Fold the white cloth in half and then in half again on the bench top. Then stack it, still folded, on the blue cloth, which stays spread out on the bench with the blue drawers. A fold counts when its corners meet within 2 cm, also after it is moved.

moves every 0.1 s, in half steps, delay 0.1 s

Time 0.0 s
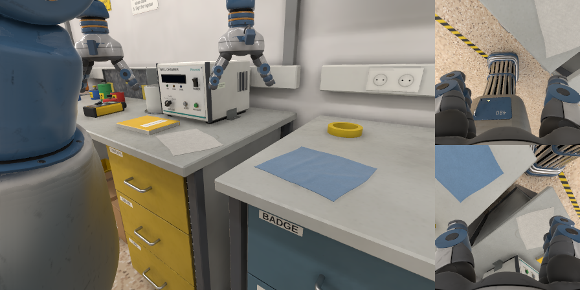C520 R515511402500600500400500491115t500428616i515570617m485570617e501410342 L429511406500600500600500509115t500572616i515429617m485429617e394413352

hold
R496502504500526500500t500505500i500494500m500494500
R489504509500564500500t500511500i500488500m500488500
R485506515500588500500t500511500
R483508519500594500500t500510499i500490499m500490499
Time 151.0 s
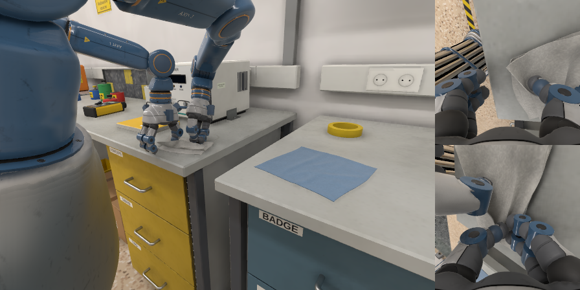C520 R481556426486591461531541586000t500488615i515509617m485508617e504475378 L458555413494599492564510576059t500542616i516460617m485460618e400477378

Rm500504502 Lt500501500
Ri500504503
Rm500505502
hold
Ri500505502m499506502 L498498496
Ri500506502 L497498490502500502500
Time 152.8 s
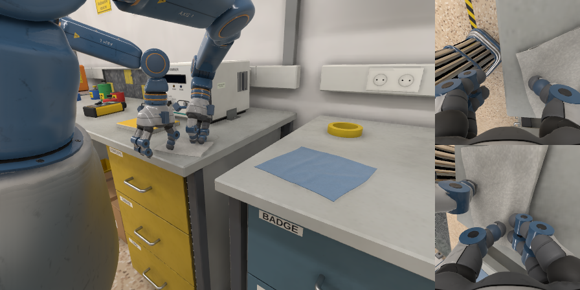C520 R481555426486591462531541586002t500486616i515511619m485510619e504475378 L456554406493599492564510576060t500542616i516460617m485460618e395474379

L500480500
L494464500
L484450503
Rm499508503 L465444512e459472508
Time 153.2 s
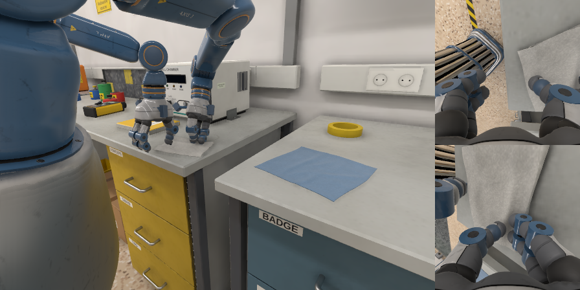C520 R481555426486591461531541586002t500486616i515511619m485511619e504475378 L455547406493599493564510576060t500542616i516460617m485460618e392469380

R500508500 L444446525e445474509
R498508504500502500500i501509503 L428458538e438474506
R496508508500504500500i501509504m499508504 L419468547
R489508513500508500500 L415478551
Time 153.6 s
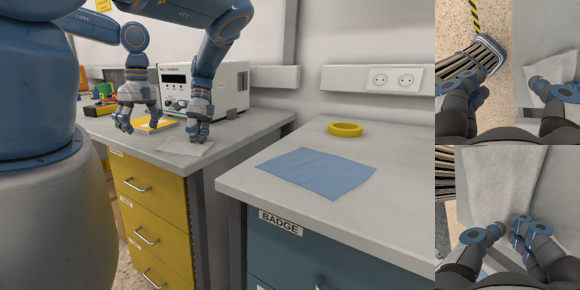C520 R481555427486591462532541585002t500486616i515511618m484511618e503475378 L440537413493599493564510576060t500542616i516460617m485460618e379463381

R485506519500510500500 L413480553
R481508523500512500500m501509503 L413482553
R478508527500512502500i502509503 L415482553
R478510527500514502500 L415480551
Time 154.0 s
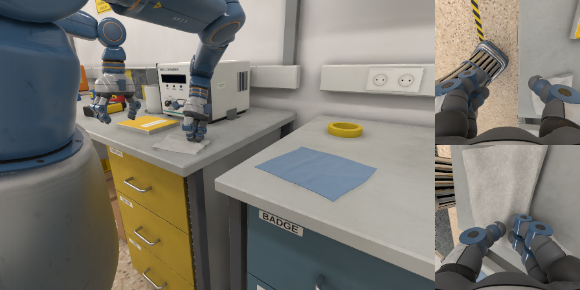C520 R477555432482591463539541582002t500486616i514511619m484512619e498478381 L421533425493599492564510576060t500542616i516460617m485460618e367461381

R478508527500514500500 L417480551
R479508523500512500500 L423482548
R483508519500510500500i502509503 L429486542
R489508513500508500500i503508503m501507503 L444488535
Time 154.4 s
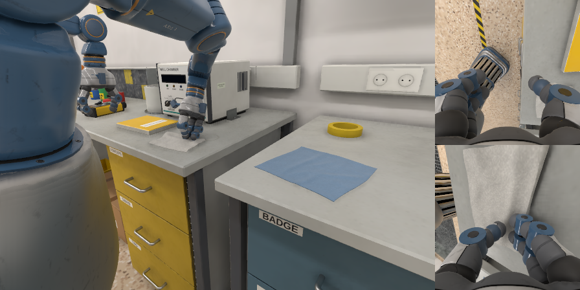C520 R473555437479591465546541578003t500486616i515512619m484512619e492481383 L404529435493599492564510576060t500542616i516460617m485460618e360461380

R491508510 L458490526
R496508504500502500500 L479494513
L494498506
Rm501506503 L500500502
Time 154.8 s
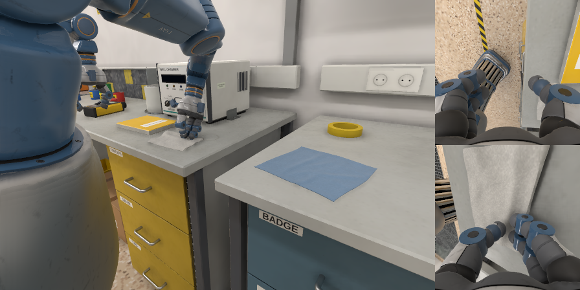C520 R472555438478591465548541577003t500486616i515512619m485512619e490482384 L398528438493599492564510576060t500542616i516460617m485460618e359461379

Ri502507503
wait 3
Ri502506503m501506503 L502502502
hold
hold
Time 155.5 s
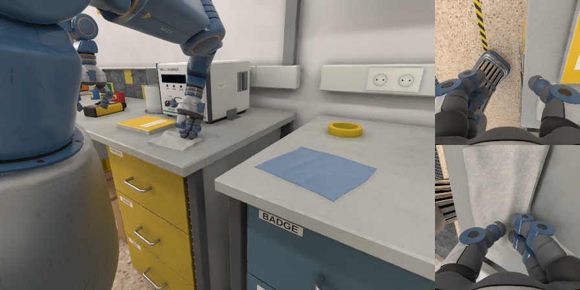C520 R472555439478591465548541577003t500486616i515512619m485512619e490482384 L398528438493599492564510576060t500542616i516460617m485460618e359461380

L500500500
hold
R498506498i502506503
R498500498
R500488500t500494500i502515502m500514501
R500476500t500489500i501519498m500521499
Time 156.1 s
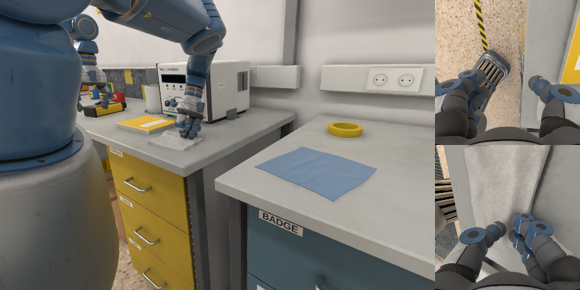C520 R472554439478591465548541577007t500486616i517516621m486515621e491481384 L398528439493599492564510576060t500542616i516460617m485460618e359461380

R500470498500516496500t500484500i500521496m499518497
R500470498503544488500t500482500i498517498m499516497
R500472498505564482500t500484500i498511498e545440479 Le500500500
R498470500505570480500i499505499
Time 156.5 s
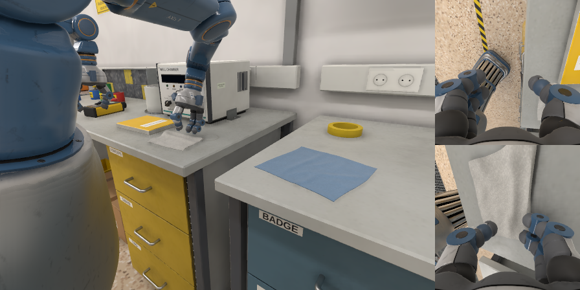C520 R472548439477594473571535561042t500469616i516534618m485533618e498472381 L398528439493599492564510576060t500542616i516460617m485460618e359461380

R494466500503570480500t500494500
R490460501503570480500
R490460501503572480500
R488462503505572480500
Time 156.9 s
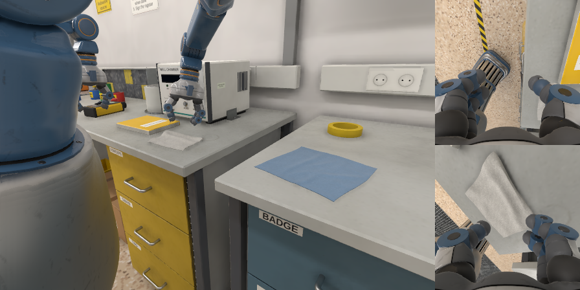C520 R470540439481597488597520516050t500463616i516535617m485536618e502457377 L398528439493599492564510576060t500542616i516460617m485460618e359461380

R488468503505570480500
R486472503503570480500
R486476503503572480500
R488478503503572480500
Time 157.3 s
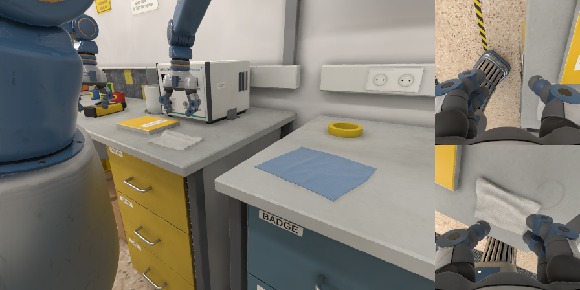C520 R467534440493600498593506465050t500463616i516535617m485536618e497446376 L398528439493599492564510576060t500542616i516460617m485460618e359461380

R494484502503554484500
R498492500502526492500
R500498500
hold
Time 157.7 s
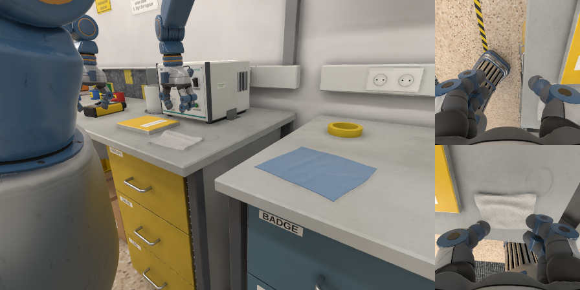C520 R467532440500600501582501443050t500463616i516535617m485536618e493442376 L398528439493599492564510576060t500542616i516460617m485460618e359461380

hold
R492522494
R489546489498498500500
R487564485
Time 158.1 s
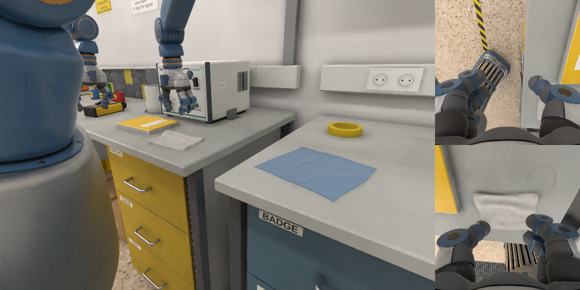C520 R465537439500600500582500443050t500463616i516535617m485536618e493444377 L398528438493599492564510576060t500542616i516460617m485460618e359461380

R487570485500498500500
R487568487
R490560491500498498500
R496546496
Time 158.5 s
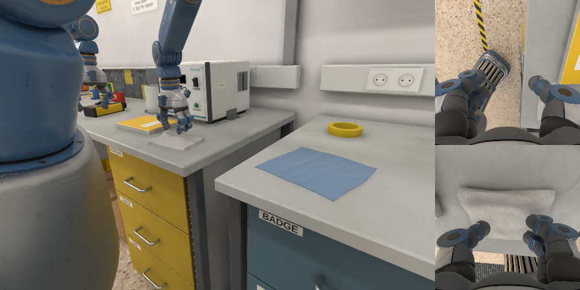C520 R463551436500600499583499444050t500463616i516535617m485536618e491452381 L398528439493599492564510576060t500542616i516460617m485460618e359461379

R498532498500500500500
R500516498
hold
hold
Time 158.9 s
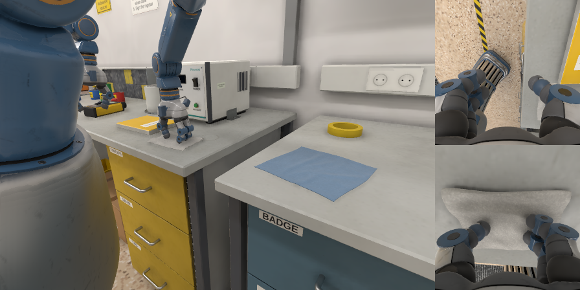C520 R462556436500600499583499444050t500463616i516535617m485536618e491454382 L398528439493599492564510576060t500542616i516460617m485460618e359461379

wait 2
R500504498
R500506498
R500508498
R500510500t500503500i500497500m500497500
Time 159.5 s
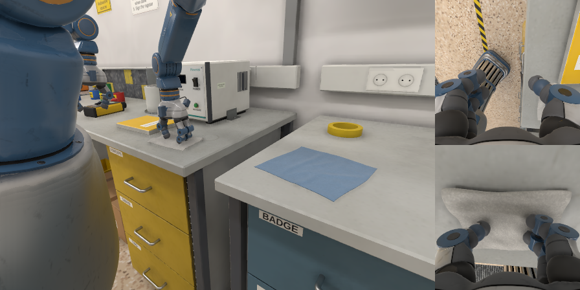C520 R462556436500600500583500444050t500463616i516535617m485536617e491455382 L398528438493599492564510576060t500542616i516460617m485460618e359461380

Rt500505500i500495500m500495500
R502508498
Rt500504500i500495500m500495500
Rt500504500i500495500m500495500
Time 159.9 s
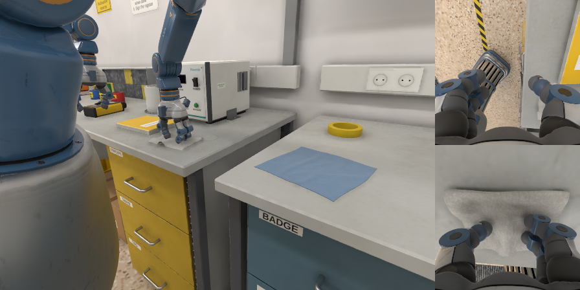C520 R462556436500600500583500444042t500467615i516531617m485532617e491455382 L398528438493599492564510576060t500542616i516460617m485460618e359461380

Rt500504500i500495500m500495500
Rt500504500i500495500m500495500
Rt500504500i500495500m500495500
Ri500496500m500496500
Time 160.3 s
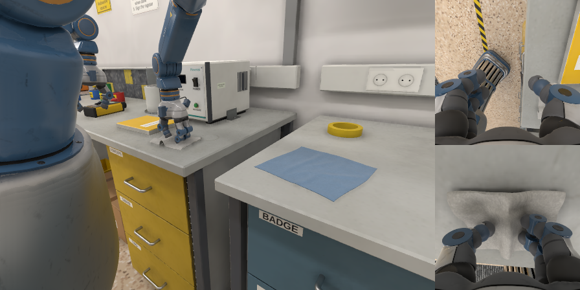C520 R462556436500600500583500444033t500471615i516526617m485527617e491455382 L398528438493599492564510576060t500542616i516460617m485460618e359461380

Rt500503501i500496500m500496500
Rt500503501i500496500m500496500
Rt500503501i500496500m500496500
Rt500504500i500496500m500496500
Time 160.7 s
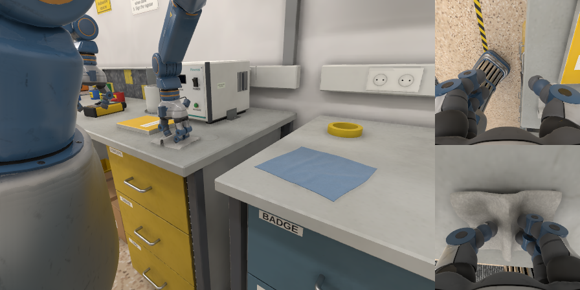C520 R462556436500600500583500444025t500475615i516522617m485522617e491455382 L398528438493599492564510576060t500542616i516460617m485460618e359461380

Rt500504500i500496500m500496500
Ri500496500m500496500
Rt500503501i500496500m500496500
Rt500503501i500496500m500496500
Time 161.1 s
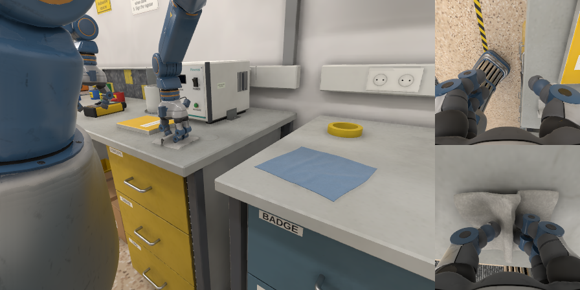C520 R462556436500600500583500444016t500479615i516518617m485518617e491455382 L398528438493599492564510576060t500542616i516460617m485460618e359461380

R500508498t500503501i500496500m500496500
Rt500503501i500496500m500496500
Rt500503501i500495503m500495502
Rt500503501i500495503m500495503
